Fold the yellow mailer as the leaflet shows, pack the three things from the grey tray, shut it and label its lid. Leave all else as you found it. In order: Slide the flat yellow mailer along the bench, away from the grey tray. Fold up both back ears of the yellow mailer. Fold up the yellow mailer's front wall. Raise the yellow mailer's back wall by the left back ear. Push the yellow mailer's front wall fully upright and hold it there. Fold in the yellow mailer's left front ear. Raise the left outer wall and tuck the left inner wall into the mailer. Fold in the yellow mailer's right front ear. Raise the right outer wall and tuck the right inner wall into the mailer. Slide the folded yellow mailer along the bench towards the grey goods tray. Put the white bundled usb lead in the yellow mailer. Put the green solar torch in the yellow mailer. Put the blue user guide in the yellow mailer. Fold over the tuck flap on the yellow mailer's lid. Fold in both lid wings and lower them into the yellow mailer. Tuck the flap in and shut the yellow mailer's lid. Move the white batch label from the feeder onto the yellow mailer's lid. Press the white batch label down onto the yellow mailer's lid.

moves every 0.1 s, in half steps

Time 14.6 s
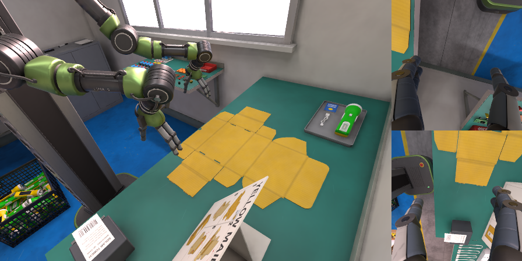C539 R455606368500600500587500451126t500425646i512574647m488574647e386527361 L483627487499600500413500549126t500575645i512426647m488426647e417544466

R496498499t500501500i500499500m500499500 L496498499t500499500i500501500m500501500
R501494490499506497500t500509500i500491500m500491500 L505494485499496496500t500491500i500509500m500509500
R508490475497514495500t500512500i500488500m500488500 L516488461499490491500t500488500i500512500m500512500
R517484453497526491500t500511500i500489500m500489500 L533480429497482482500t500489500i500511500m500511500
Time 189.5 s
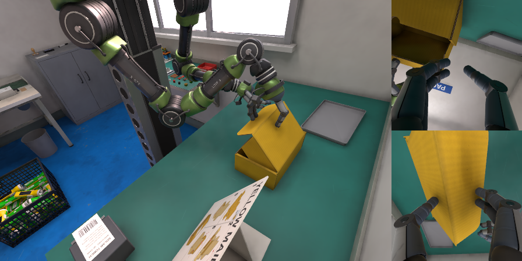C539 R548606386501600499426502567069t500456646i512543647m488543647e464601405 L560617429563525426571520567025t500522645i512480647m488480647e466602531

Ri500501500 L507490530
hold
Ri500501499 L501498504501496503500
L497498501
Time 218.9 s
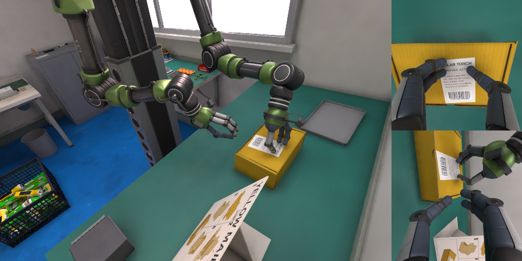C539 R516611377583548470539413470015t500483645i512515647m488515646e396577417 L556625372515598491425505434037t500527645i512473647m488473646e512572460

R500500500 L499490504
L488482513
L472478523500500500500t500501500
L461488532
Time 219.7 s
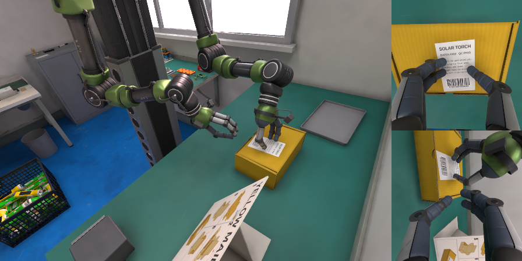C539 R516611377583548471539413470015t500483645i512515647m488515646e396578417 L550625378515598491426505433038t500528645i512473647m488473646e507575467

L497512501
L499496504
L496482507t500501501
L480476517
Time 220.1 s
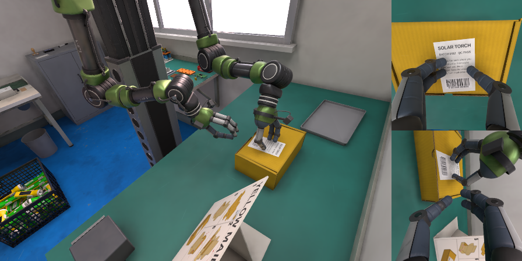C539 R517611377583548471539413469015t500483645i512515647m488515646e396578417 L550625378515598491426505433038t500528645i512473647m488473646e507575467

L464476528
L453490538
L453504536
L467520525
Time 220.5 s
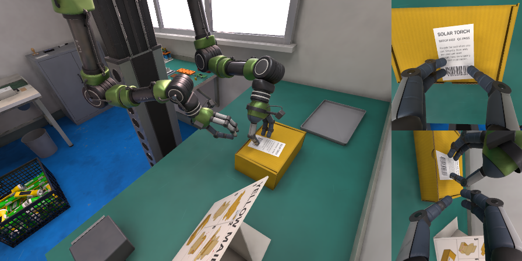C539 R516611377583548471539413470015t500483645i512515647m488515646e396578417 L544623382515598491426505433038t500528646i512473647m488473646e503577472

L481528513
L494524505
L497516503
hold
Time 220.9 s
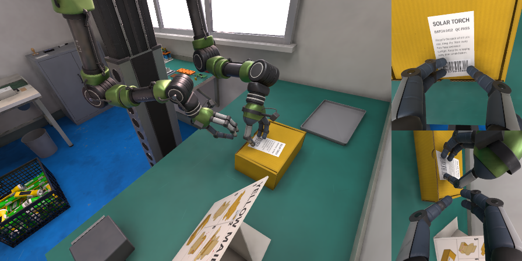C539 R516611377583548471539413469015t500483645i512515647m488515646e396577417 L541626383515598490425505434037t500527645i512473647m488473646e501578474

hold
R494498500t500496500i500505500m500504500 L501498504t500506500i500496500m500496500
R487498500t500487500i500513500m500513500 L501488504t500516500i500487500m500487500
R477498501t500480500i500521500m500521500 L503472503t500522500i500485500m500485500
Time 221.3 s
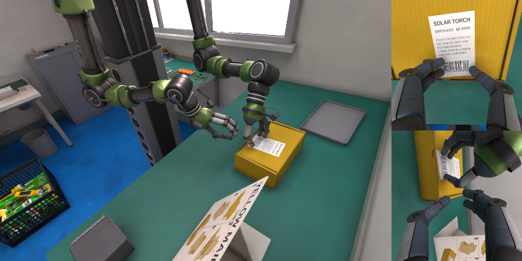C539 R516611377583548471539413469029t500476646i512522647m488522646e396577417 L542626384515598491426505433052t500536645i512466647m488466647e501578474

R470498501t500477500i500524500m500524500 L508454502t500519500
R464500501 L520444502t500506500
R464500501 L537438503t500498500i500497500m500497500
R464500501 L551436504
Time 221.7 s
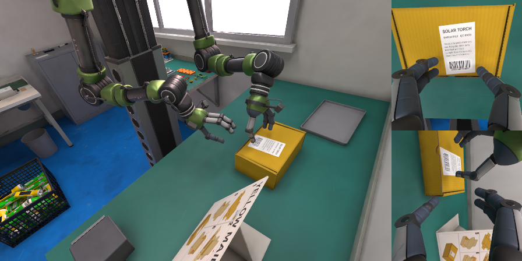C539 R511611377583548471539413469067t500457646i512541647m488541647e392576420 L544618384515598491425505434072t500547645i512458647m488458647e503577473

R466500500 L562436503
R466498500 L560444504
R466498500 L549452503
R468498501 L532468504
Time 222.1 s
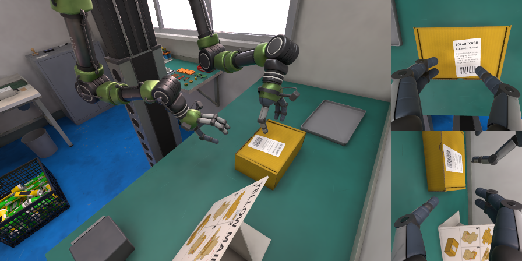C539 R506611376583548471539413470069t500456646i512543647m488543646e388575423 L553609384515598491426505433070t500544645i512457647m488457647e508575468

R472500502
R481500500
hold
hold
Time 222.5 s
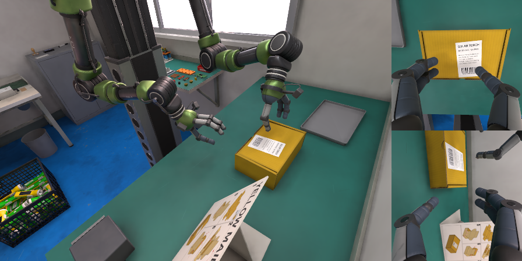C539 R502611376583548471539413469069t500456646i512543647m488543646e385573425 L556607385515598491426505433070t500544645i512457647m488457647e509575467

hold
R499498502
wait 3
R497498503
hold
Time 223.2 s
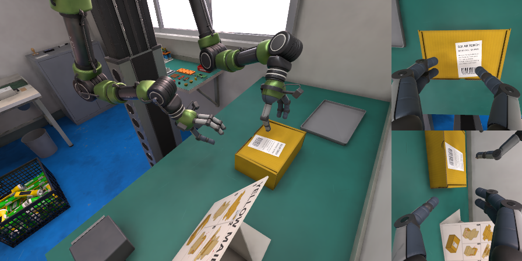C539 R502611376583548471539413469069t500456646i512543647m488543646e385573425 L556607385515598491426505433070t500544645i512457647m488457647e509575467

hold
hold
R499500502
hold
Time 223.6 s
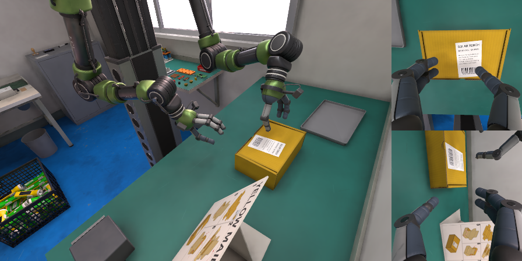C539 R502611377583548471539413469069t500456646i512543647m488543646e385573425 L556607385515598491426505433070t500544645i512457647m488457647e509575467

hold
hold
hold
hold
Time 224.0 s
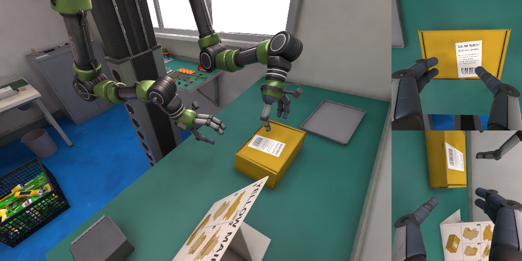C539 R502611377583548471539413469069t500456646i512543647m488543646e385573425 L556607385515598491426505433070t500544645i512457647m488457647e509575467

done
